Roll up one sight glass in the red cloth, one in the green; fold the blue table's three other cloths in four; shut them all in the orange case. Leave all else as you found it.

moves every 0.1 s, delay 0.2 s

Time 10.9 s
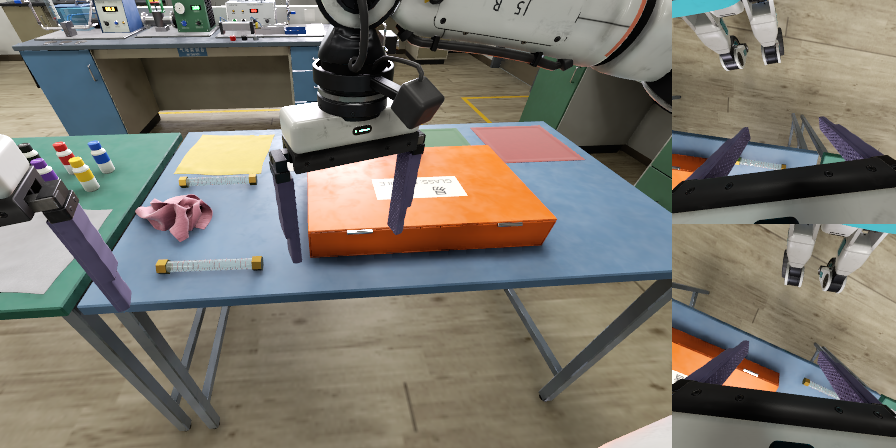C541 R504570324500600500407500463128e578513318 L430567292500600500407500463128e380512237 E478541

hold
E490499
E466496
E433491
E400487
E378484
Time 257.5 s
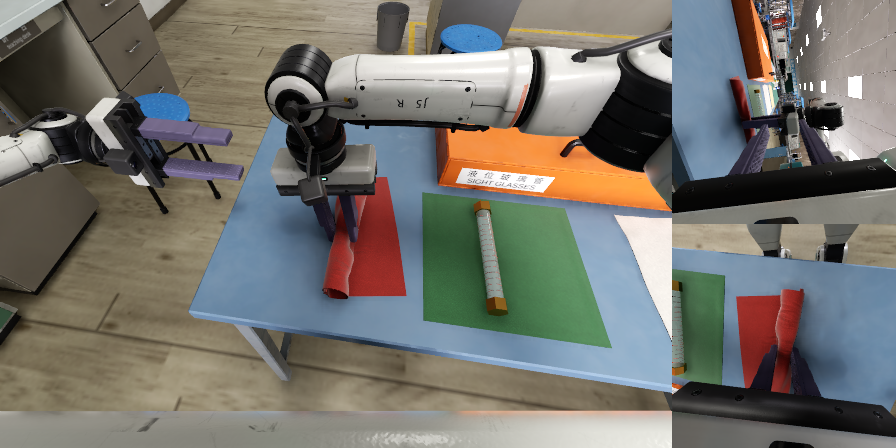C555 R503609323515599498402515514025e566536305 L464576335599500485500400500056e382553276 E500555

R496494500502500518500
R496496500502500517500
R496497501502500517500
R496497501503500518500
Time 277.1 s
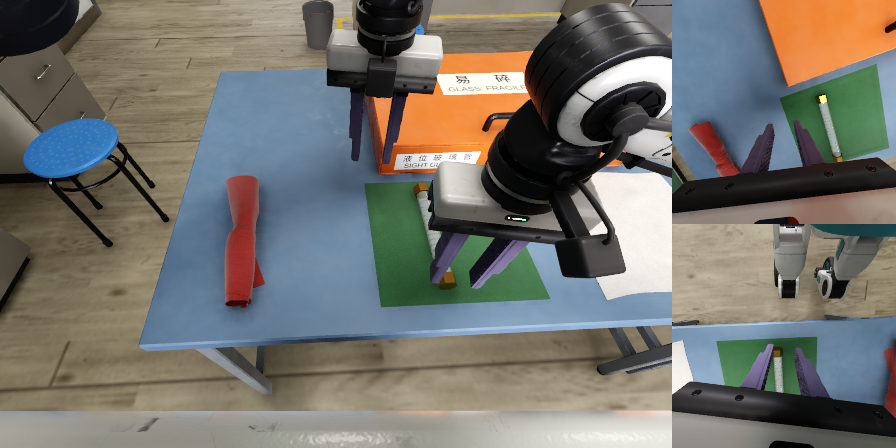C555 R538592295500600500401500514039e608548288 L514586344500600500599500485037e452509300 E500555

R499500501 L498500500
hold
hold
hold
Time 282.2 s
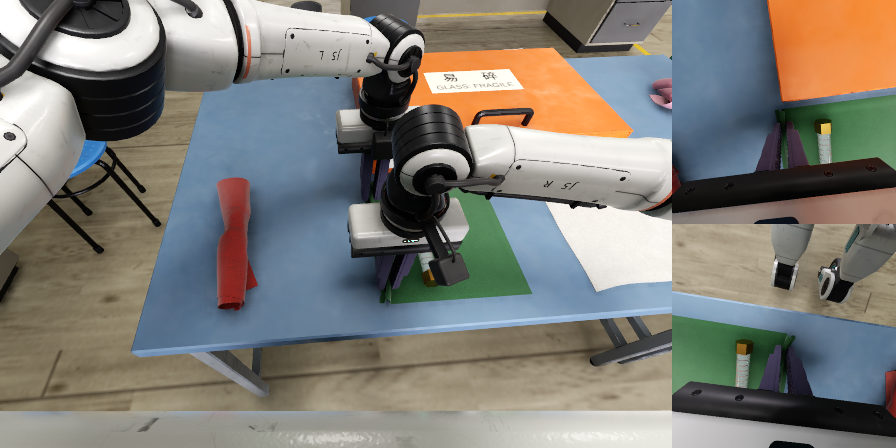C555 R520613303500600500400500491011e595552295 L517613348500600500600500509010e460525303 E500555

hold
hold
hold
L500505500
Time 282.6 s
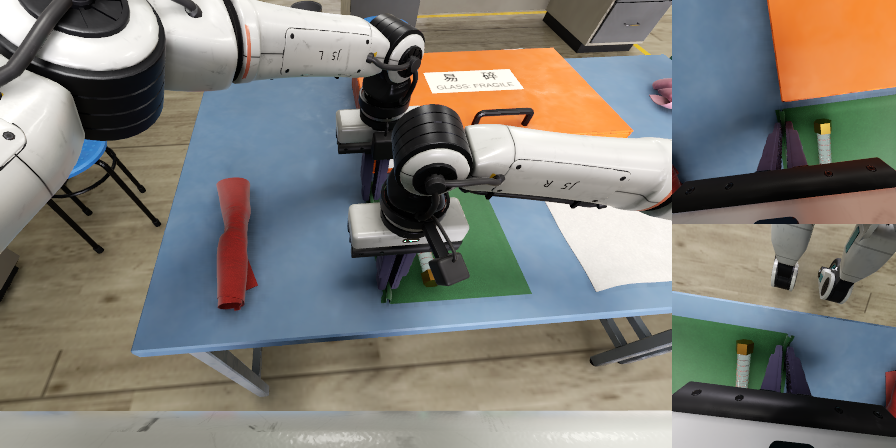C555 R520613303499600500400499491008e595552295 L517613348500600501600500509008e460525303 E500555

hold
hold
L500504500
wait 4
L500505500
hold
hold
L500504500
hold
hold
hold
L500505500
hold
hold
L500504500
hold
hold
hold
L500505500
hold
hold
L500504500
hold
hold
hold
L500505500
hold
hold
L500504500
hold
hold
hold
L500505500
hold
hold
L500504500
hold
hold
hold
L500505500
hold
hold
L500504500
hold
hold
hold
L500505500
hold
hold
hold
L500504499
R500502500 L499503499
R500501500 L499502500
R500500500 L498501499499500500500
R498499499 L497500499
R496497499 L496498499
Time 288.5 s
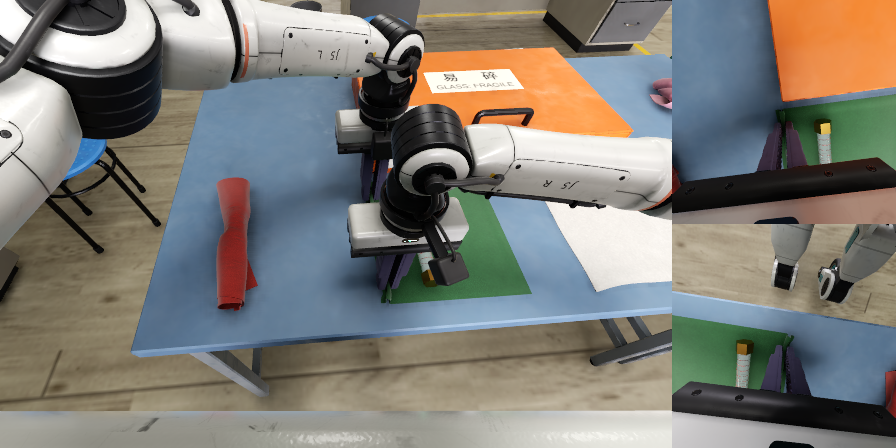C555 R520612303500600500400500491008e595552295 L516613348500600501600500509008e460524303 E500555

R493497499500500499500 L493497499500501499500
R488498499 L488497499
R482499499 L482499499
R479500498 L479500498
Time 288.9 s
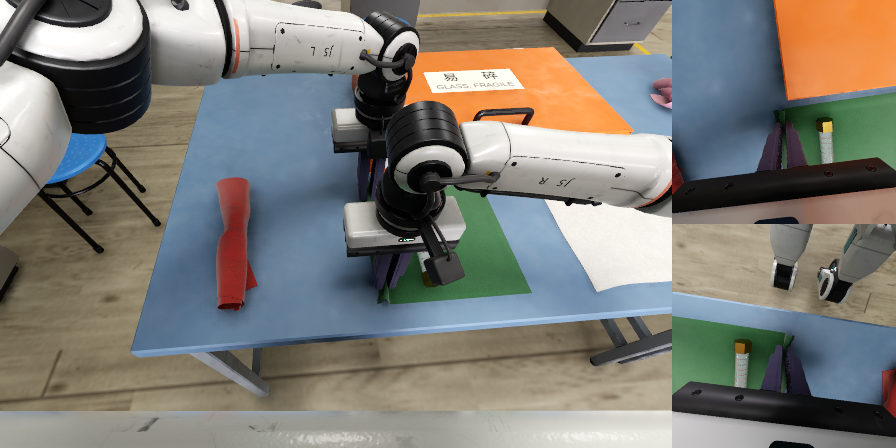C555 R518611303500600500400500491008e591551297 L514612347501600500600499508008e455522304 E500555

R477500498 L477500498
R476500498 L475500498
R475500498 L475500498
R475501498 L476500498
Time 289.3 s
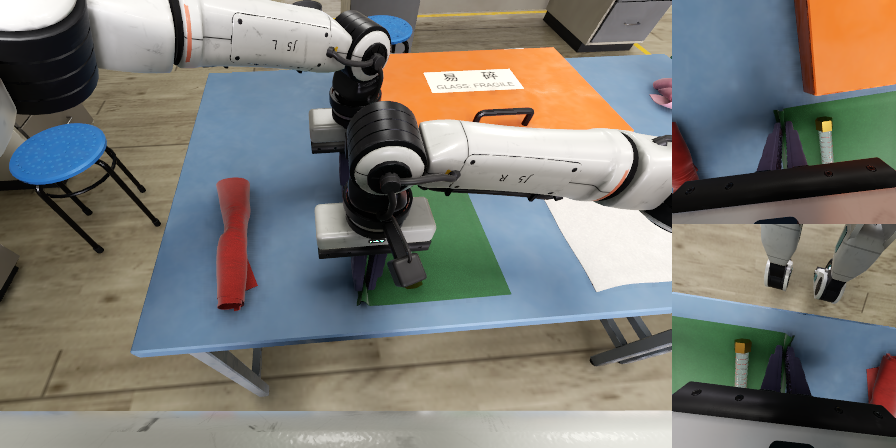C555 R508611302501600500400501491008e581552300 L504611346501600500600499508008e445519305 E500555

R475501498500500501500 L476500498499500501500
R476500498 L475500498
R476500498 L475501498
R475500498 L476501498
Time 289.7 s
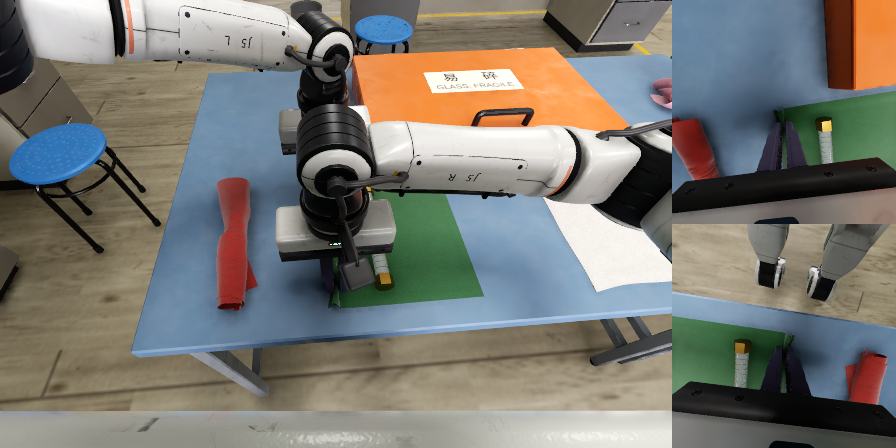C555 R498611301501600500400500491008e571552302 L494611345500600499600500508008e436517304 E500555

R475500498 L476500498
R477500498 L476500498
R479500498 L479500498
R482500499 L482500498
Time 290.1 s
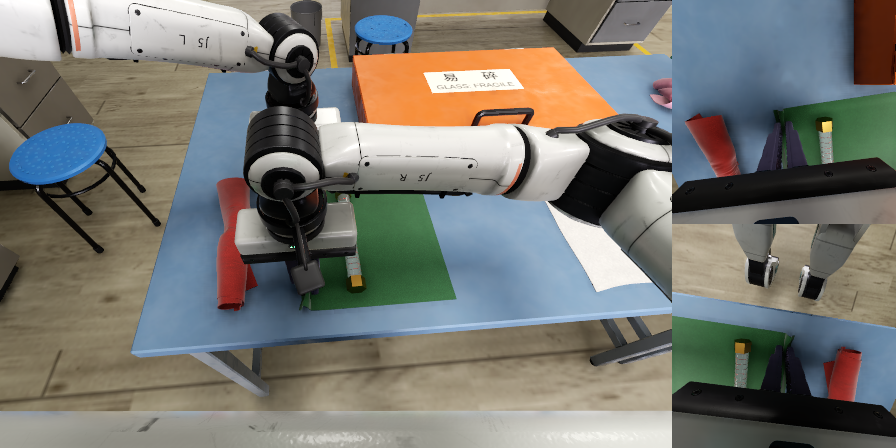C555 R488611300500600500400500491008e563552303 L484612345500600499600500508008e429516303 E500555

R487500499 L486500499
R491500499 L490501499
R494500499 L495500500
R497500500 L497500500
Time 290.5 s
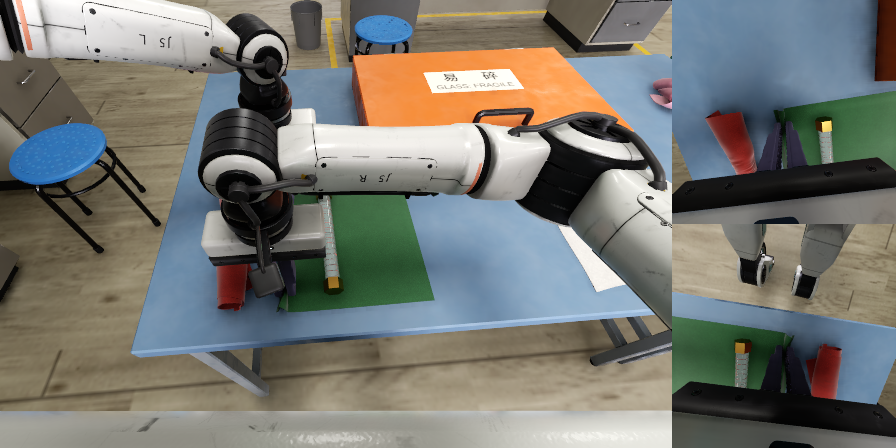C555 R480611299500600500400500491008e554551303 L476612344500600499600500508008e421515301 E500555

hold
hold
hold
R501499500 L501499500
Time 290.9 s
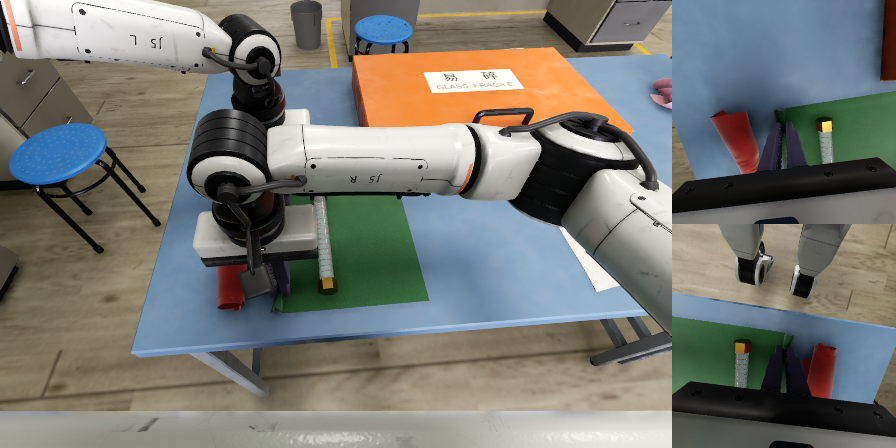C555 R479611299500600500400500491008e553551303 L475612344500600499600500508008e421515301 E500555

R502498500 L502497500
R503496500 L503495501
R505494501 L504493501501499500500
R507491501 L506491500
R508490500 L508489500
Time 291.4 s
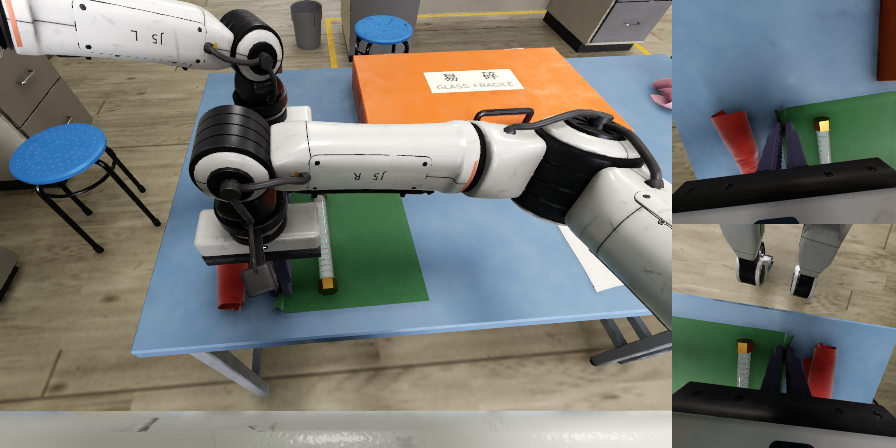C555 R480610299500600500400500491008e554551303 L476610344500600499600500508008e421514301 E500555

R509490500500500501500 L509489501500500501500e510492500
R510490501499500502500 L510490501500500502500
R511490501499500503500 L510490501500500503500
R511490501500500503500 L511490501500500504500
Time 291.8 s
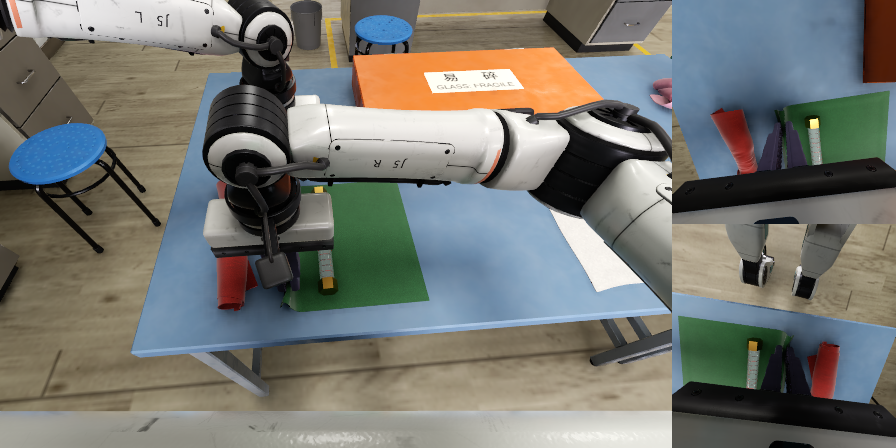C555 R484606300499600500400499491008e558549304 L479605344499600500600501509008e424511301 E500555

R512491501500500504500 L512491501500500504500
R513493501499500505500 L513493501499500505500
R513495501499500506500 L513495501499500506500
R513497501499500506500 L513497501500500506500
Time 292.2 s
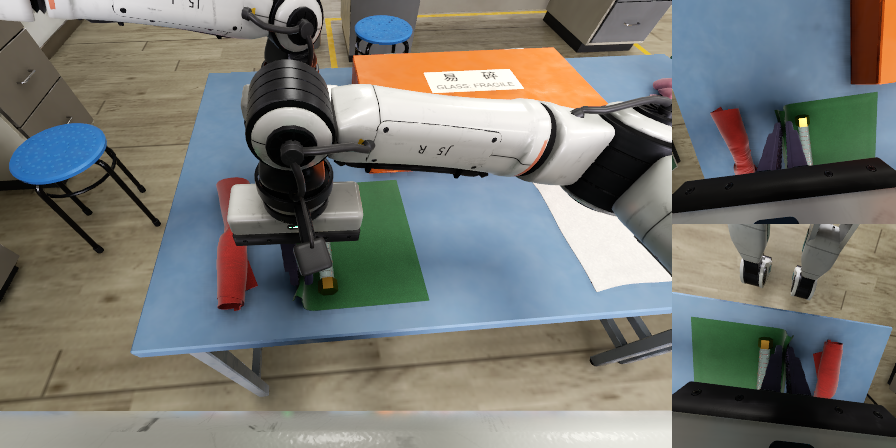C555 R489601300492600499401492491008e568549304 L485601345492600499599508509008e433509302 E500555

R512499501499500506500e525510493 L512499501500500507500
R511501501499500507500 L511501501499500507500
R511502501499500507500 L511502501499500507500
R510503501499500507500 L510503501500500507500
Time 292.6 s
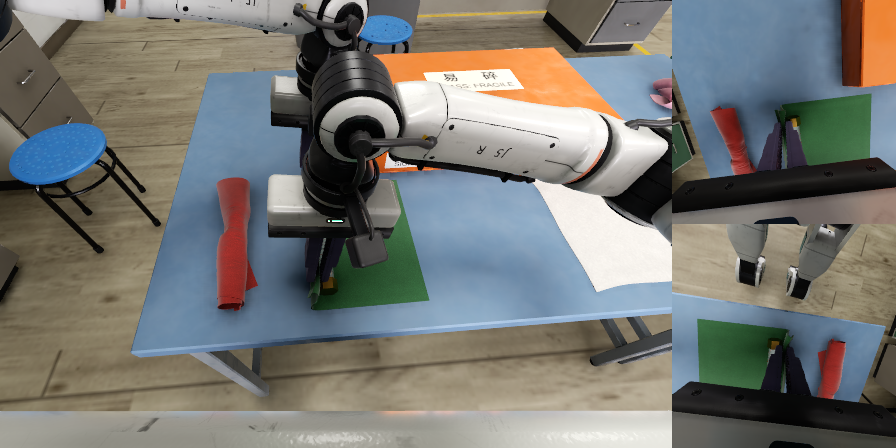C555 R495600301482598498402482492008e580552300 L490600345482598498598518509008e445511303 E500555

R509503501499500507500 L509504501500500508500
R509504501500500507500 L508504501500500507500
R508505500500500506500 L508505501500500506500e522516499
R506505500499500505500 L507505501500500506500e519518498
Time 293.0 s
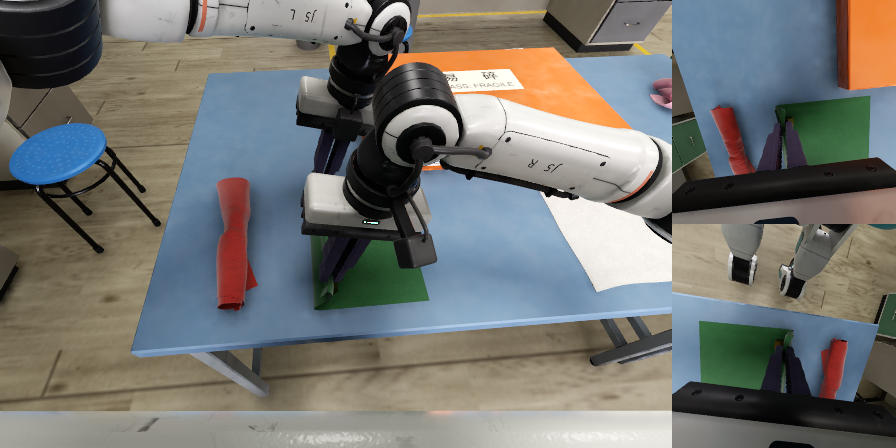C555 R499602301471596497405471492008e591556295 L494602345471596498595529509008e457515302 E500555

R505506501499500505500 L506506501500500505500e518517498
R505505501500500504500 L505505501500500503500e514513498
R504504500 L504504500500500502500e510511499
R503503500500500501500 L503503500e507509500
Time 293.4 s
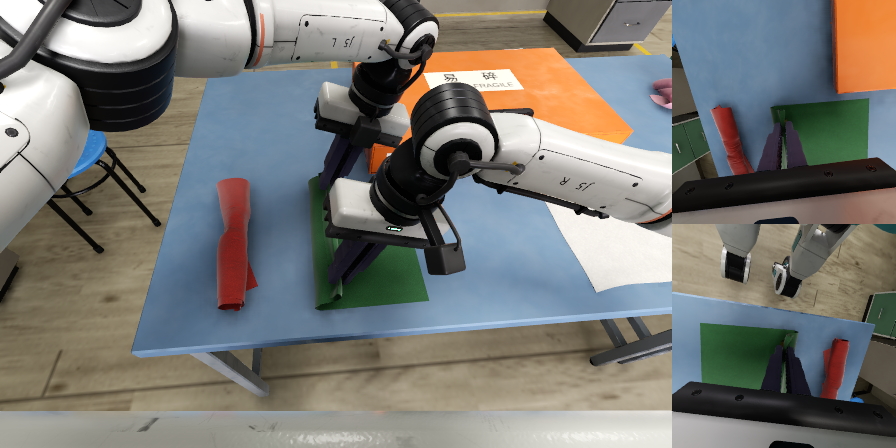C555 R501604301465594497407465492008e596558292 L497604346465594497593535509008e463522301 E500555

R502503500 L502503500500500501500
R502502500 L501502500
hold
hold
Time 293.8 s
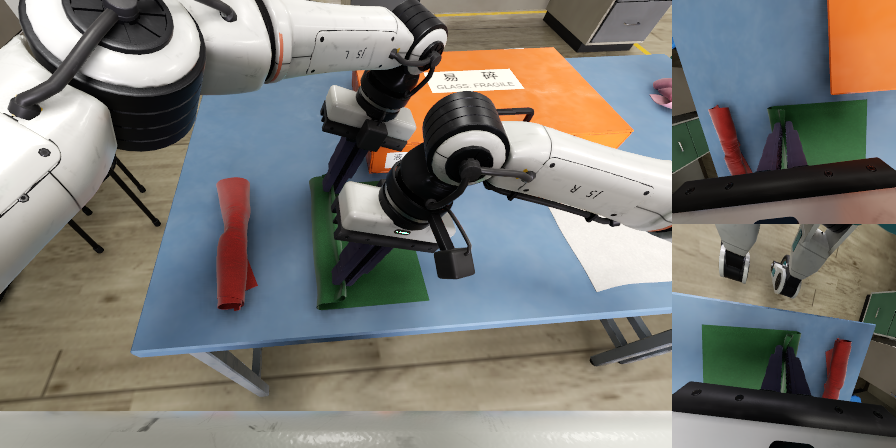C555 R502605301463593497407463492008e599559290 L498605346463593497592537509008e467525301 E500555

hold
R500500500500500501504 L501500500500500500504
hold
hold
hold
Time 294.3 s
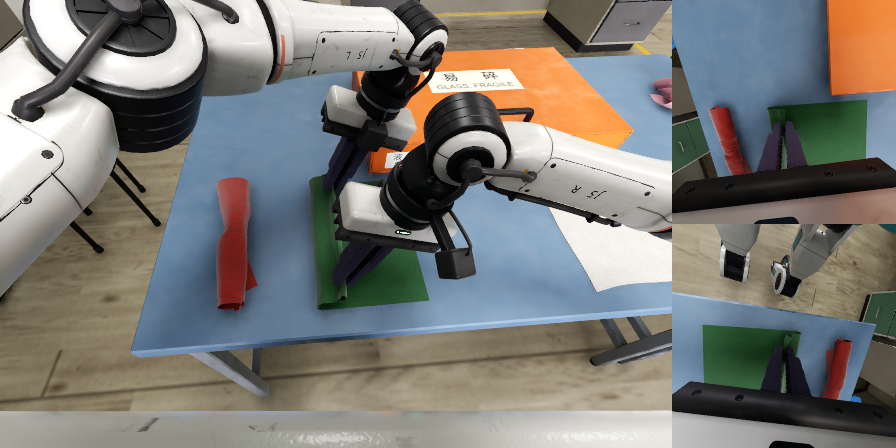C555 R502605301463593497408463492008e600559289 L498605346463593497592537509008e467526300 E500555

hold
hold
R500500500500500500512 L500500500500500500512
hold
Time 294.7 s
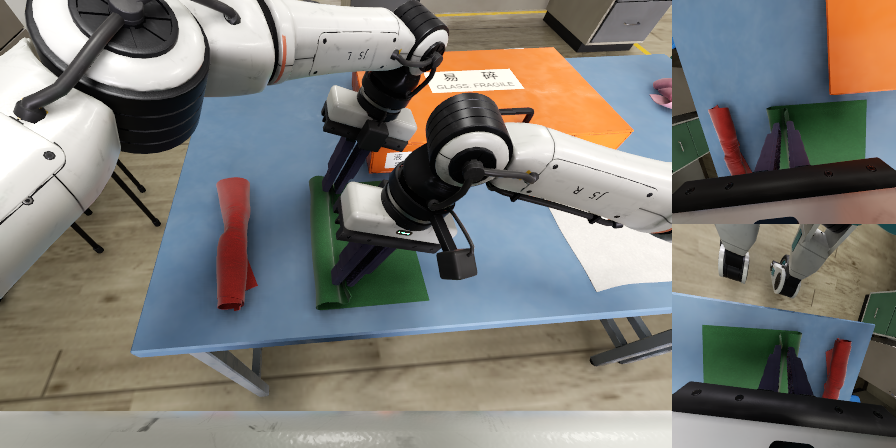C555 R502605301463593497408462492012e600559289 L498605346463593497592537509012e467526300 E500555

hold
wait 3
R501498500500500499503 L500498500500500500503
R501496501500500499505 L501496500500500499504
R502492501500500499500 L503492501
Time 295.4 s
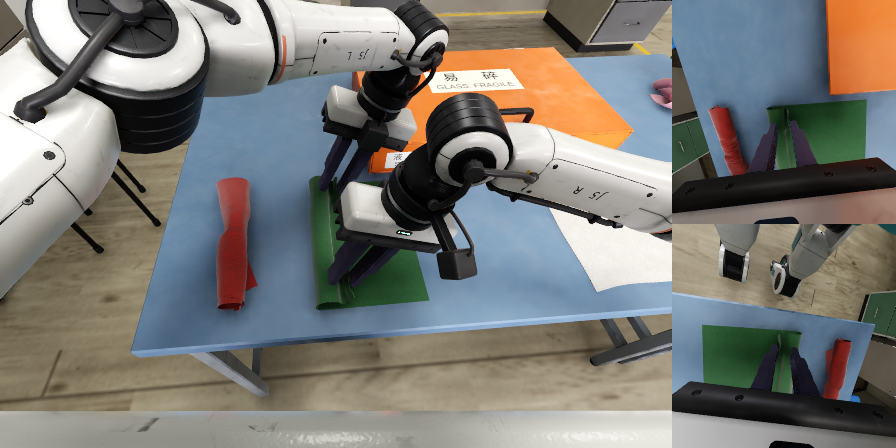C555 R503605301463593497408463492024e600559289 L498605346463593497592537509024e467526300 E500555

R504489500500500498507 L503489500500501498507
R504487500500500498500 L502487499500501496500
R503488501500501497503 L499486499500500493500
R502491502500500496500 L495488498501500489500
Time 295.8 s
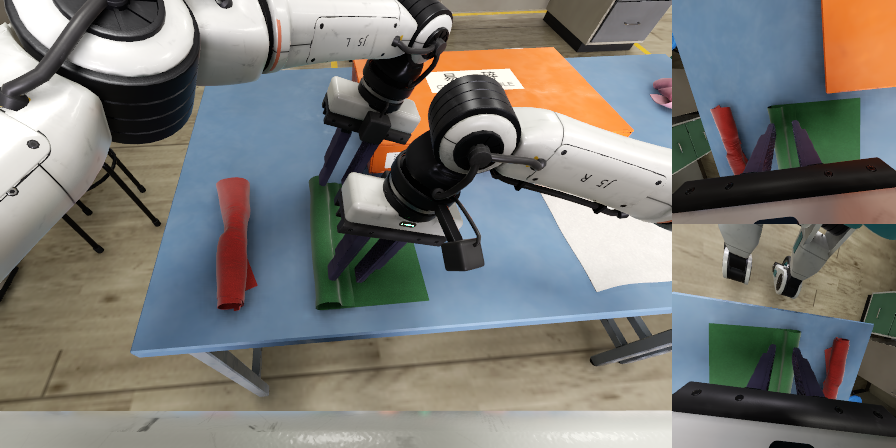C555 R504601302465594497407465492031e599557290 L499601346465594497593535508031e467523300 E500555

R500493502500500495500 L491490497501500486505
R498495502500500495500 L488490496501500484500
R498496502501500495505 L487490495501500483503
R499497502501500495500 L486491494501500482500
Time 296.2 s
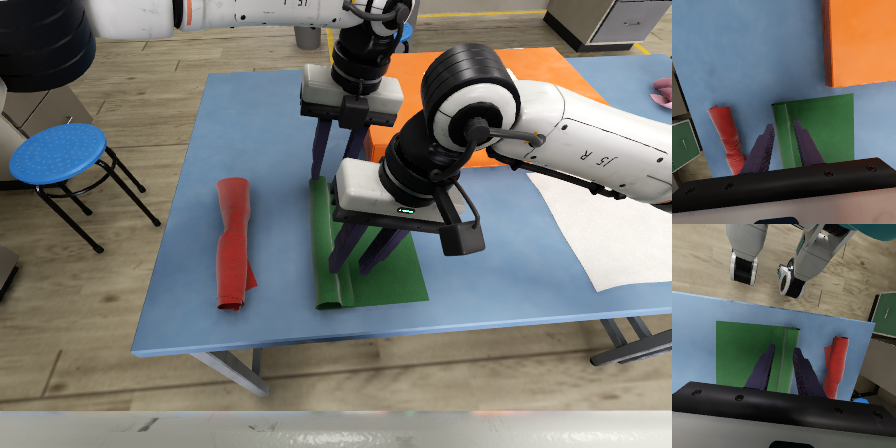C555 R504597302471596497405471492034e596554293 L496596345482598499598518508036e451515303 E500555

R498496502500500495500 L486491494501500482500
R498497502500500495500 L486491494501500482500
R497497503501500495504 L486490494500500482504
R497498504501500494500 L485491493500500482500
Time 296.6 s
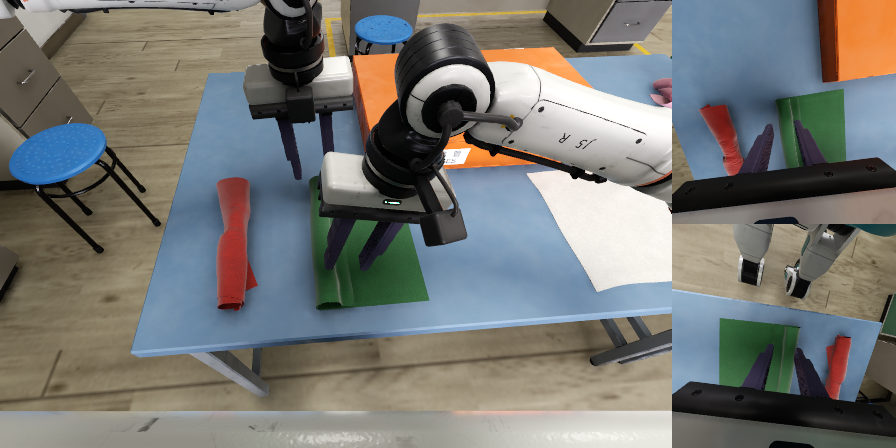C555 R503596303478597498403478492039e591551297 L490592342509600501599491508039e426512302 E500555

R497499505500500494500 L484492493501500483500
R496500505500500494500 L484492492501500483500
R496500506501500494504 L483491491501500482504
R496501507501500494500 L482492490501500482500
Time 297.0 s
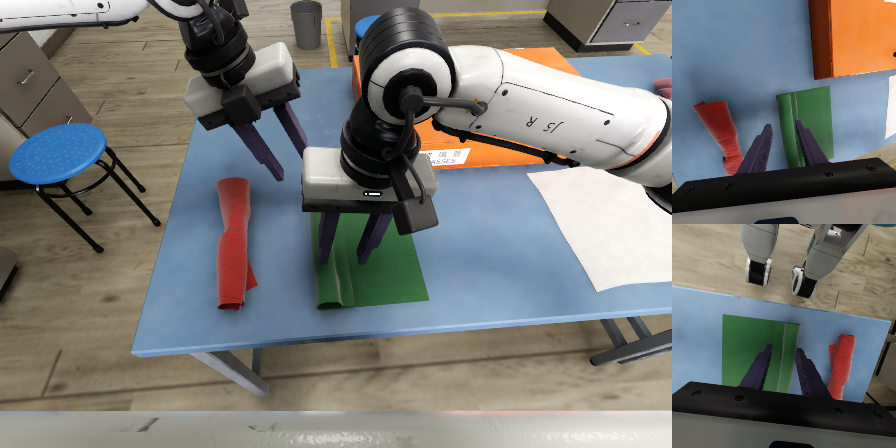C555 R502595305488599498401487492043e583547301 L483587339538592503592462508043e398517292 E500555

R496501507501500494500e484487506 L482492491501500482500
R495501507501500494500e484483506 L483492491501501482500
R495501507500500494504e485485505 L482491491501501482503
R496501507500500494500e485488504 L481491490501500482500
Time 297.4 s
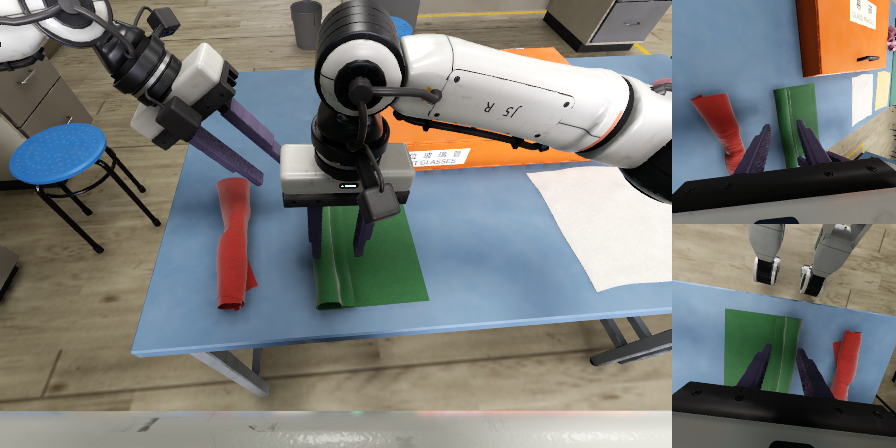C555 R500596308496600500400496492047e578544303 L476584335559581505580441507047e384524282 E500555

R496500507501500494500e482485504 L482491490501500483500
R495501506501500494500e484487503 L484492491501500483500
R495502507501500495500e484490502 L484493491501500482500
R495502508501500495500e484492502 L485495492502500482500
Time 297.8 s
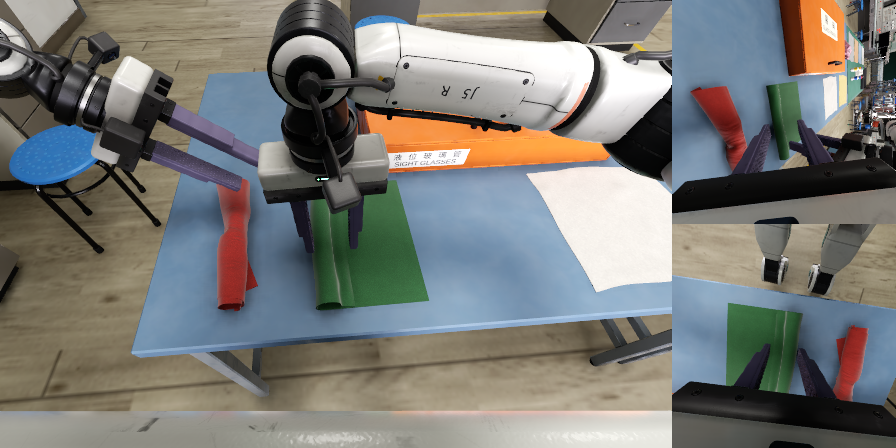C555 R498596311505600500400505492051e570538305 L468580331578562506562422505050e373532267 E500555

R495502507501500495503e483494501 L487496492502500482500e492514480
R495502506500500495500e483494501 L487496492501501482500e496505489
R495502507500500495500e483491500 L487495492502501482500e496507486
R495504507501500495500e482492500 L487497491502500482500
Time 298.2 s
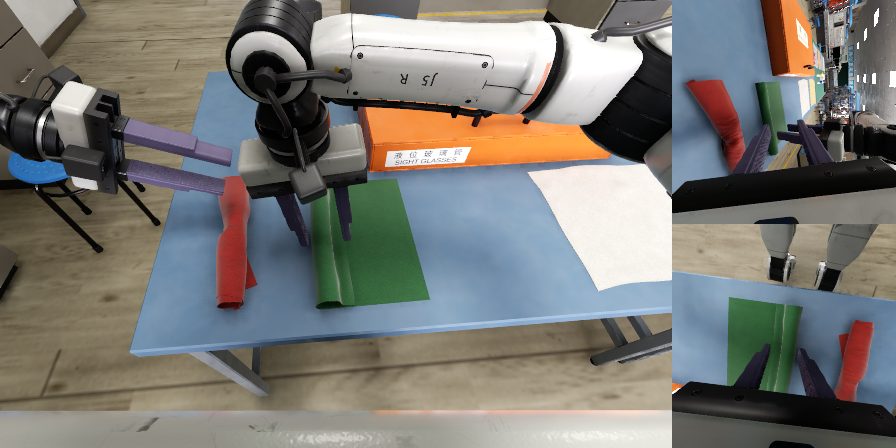C555 R496596314513599501401513492051e563534305 L462578328592539508539408504050e368538257 E500555

R495503507501500495500e484490499 L487497491501500482500
R495502506500499496500e483492499 L488496493501500484500
R496501505500499496500e487492498 L490497494501500487500
R498501504 L493497496501500491500
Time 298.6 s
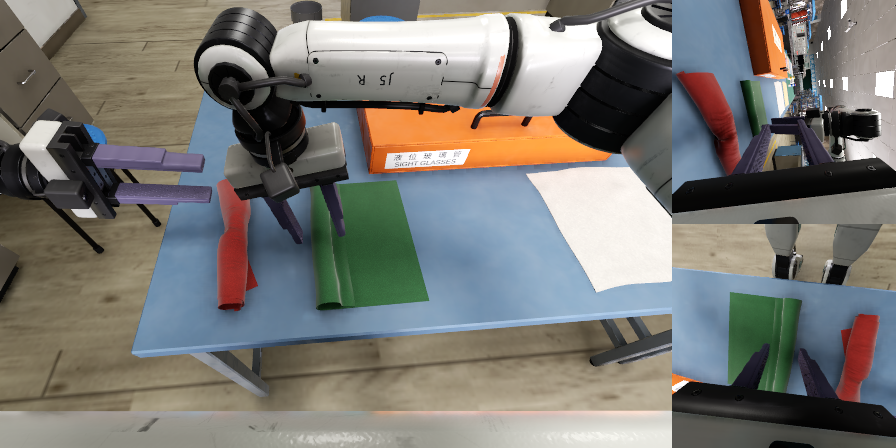C555 R494598317521598501403521492054e555530306 L456577324599513508513401501050e367542252 E500555

R498501502501500499500 L495498497501500494500
R499500501
L499500500500500499500
hold
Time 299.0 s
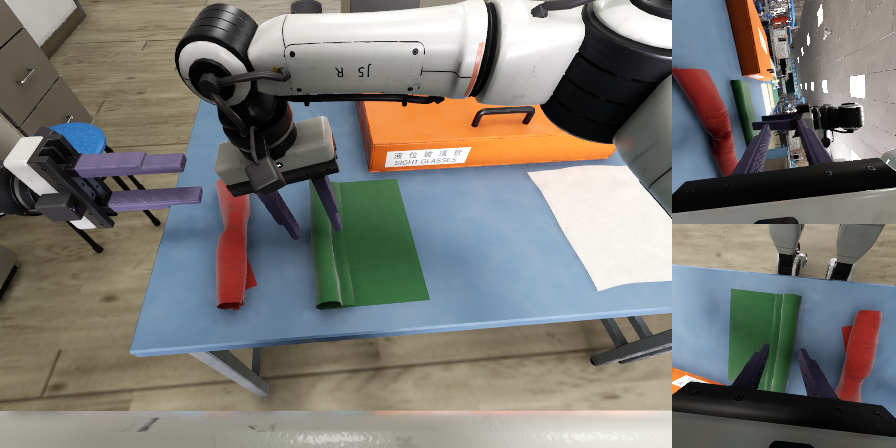C555 R493598318524597502403524492054e551527305 L453575322600500509500400500050e366544250 E500555

hold
R500501500
R500503500500500500497
R501506500
R502508500
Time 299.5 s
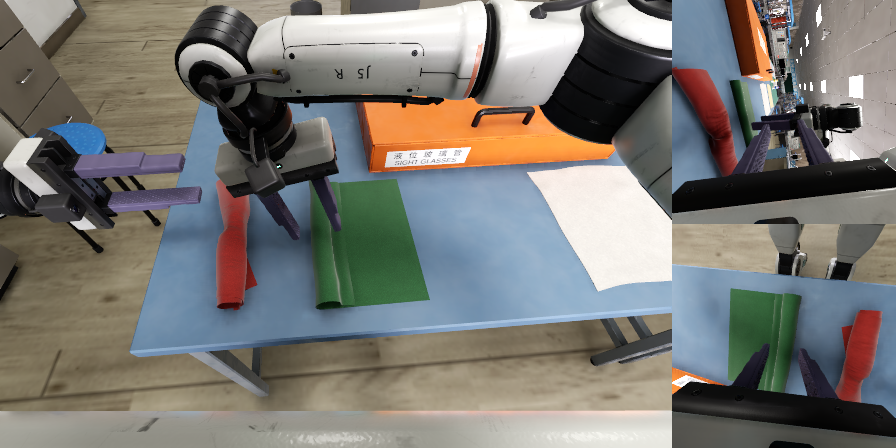C555 R493598319524597502403524492054e551528305 L453575322600500509500400500050e367544251 E500555

R503510500
R503512501
R503514501
R502514500500500499485
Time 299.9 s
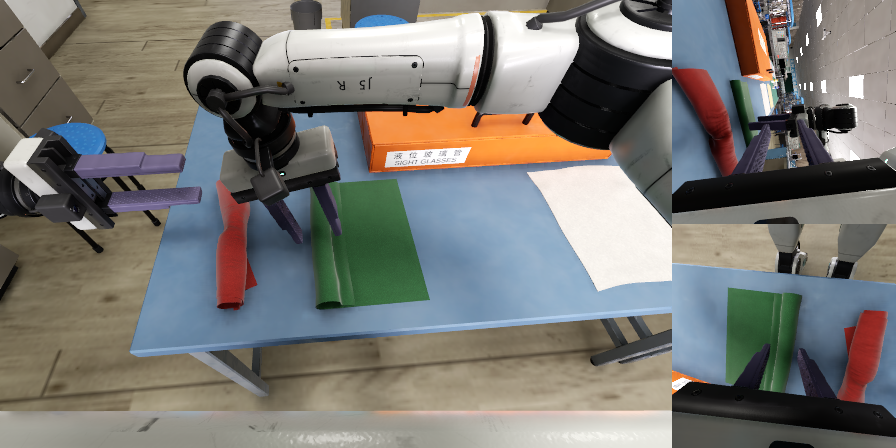C555 R494602318524597502403524492051e552530305 L453575322600500509500400500050e367544251 E500555

R502512500500500498500
R502509500500500497500
R502507500500500496500
R501505500500500496500
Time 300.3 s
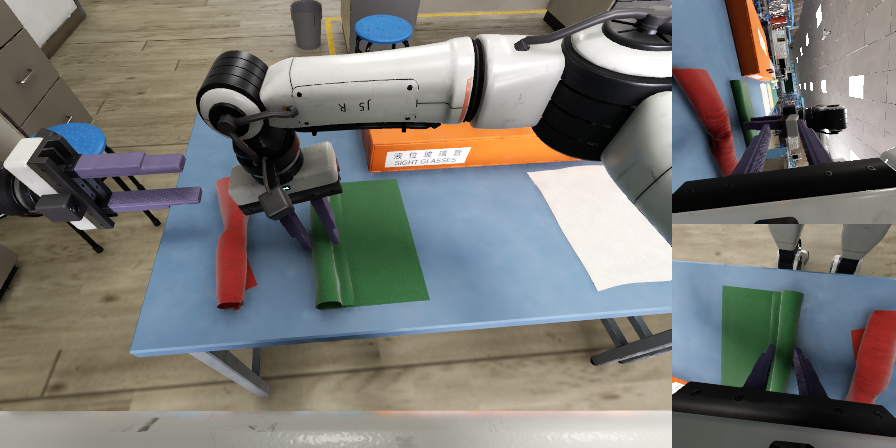C555 R495608319526597502404526492036e550532305 L453575322600500509500400500050e367544251 E500555

R501503500501500496500
R500501500501500497500
hold
hold
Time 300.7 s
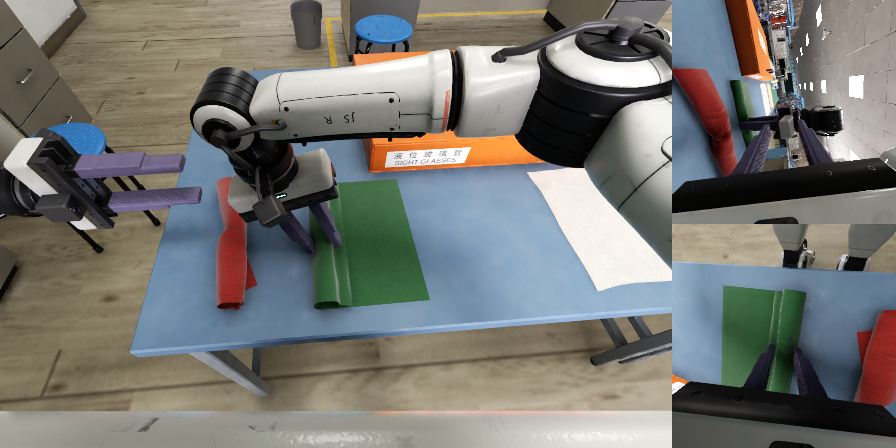C555 R495610319532595502406532492036e547533304 L453575322600500509500400500050e367544251 E500555

hold
R500500500500500500492
hold
hold
hold
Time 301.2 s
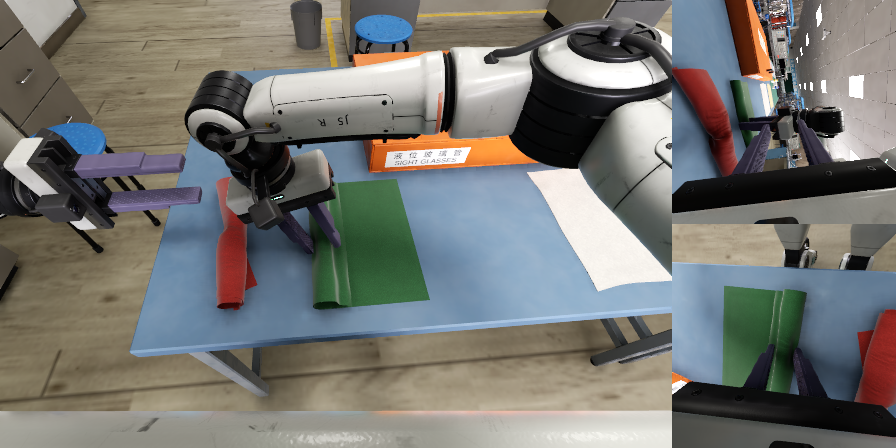C555 R495609319532595503406532492036e546533304 L453575322600500509500400500050e367544251 E500555

R500500500500500500492
hold
R500500500500500500492
hold
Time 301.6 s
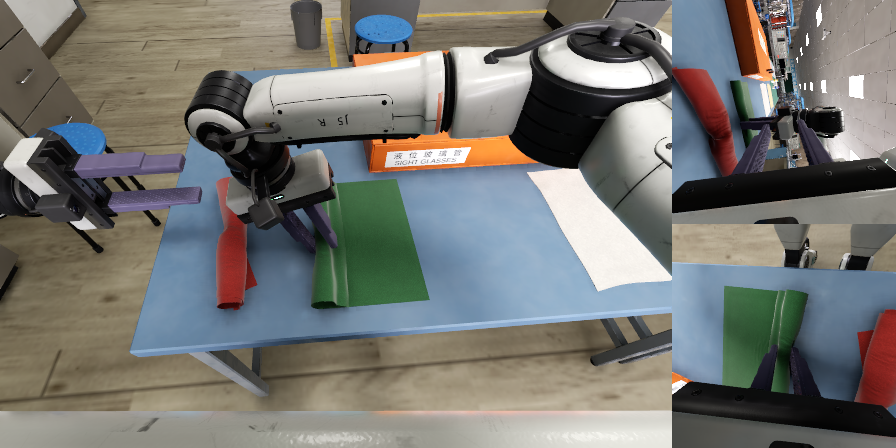C555 R495609319532595502406532492024e546533304 L453575322600500509500400500050e367544251 E500555

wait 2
R500500500500500501500
R500500500500500504500
R500499500499500508500
R500499500499500511500
R500498500499500514500
R499497500498500516500
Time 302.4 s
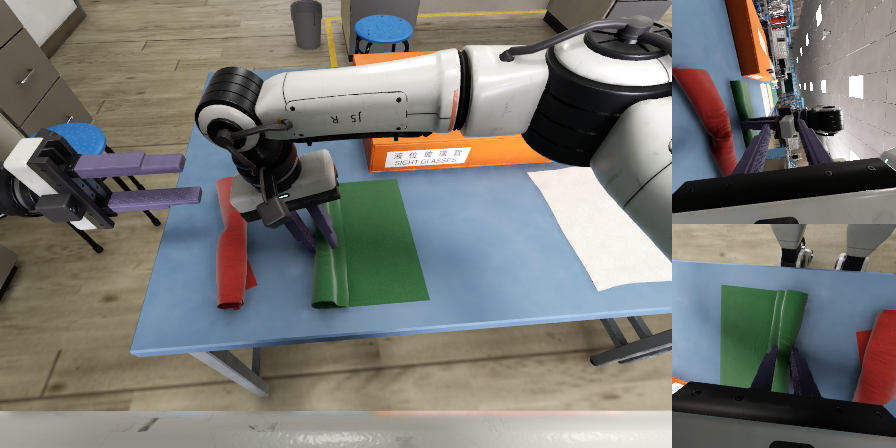C555 R495609319526596502404526492024e551533305 L453575322600500509500400500050e367544251 E500555

R499497500498500517500
R498497500498500517500
R498496500498500517500
R499496500498500517500
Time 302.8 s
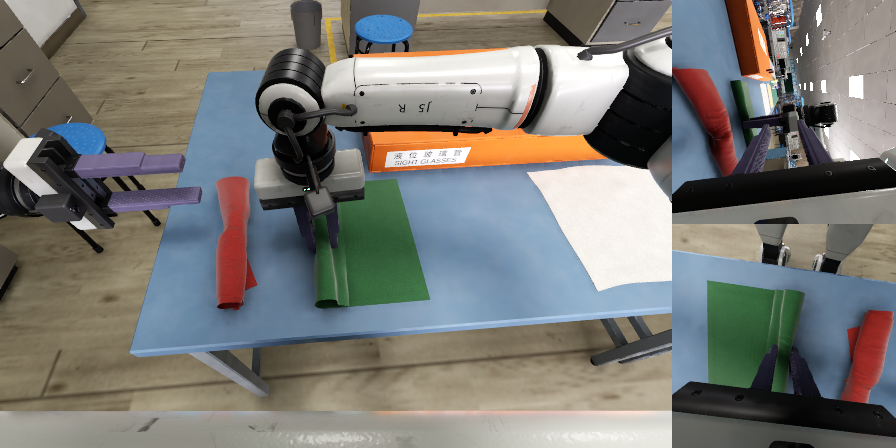C555 R495609319503600500400503491024e566535305 L453575322600500509500400500050e367544251 E500555

R499498500499500517500
R499498500499500517500
R499498500498500517500
R499498500498500517500
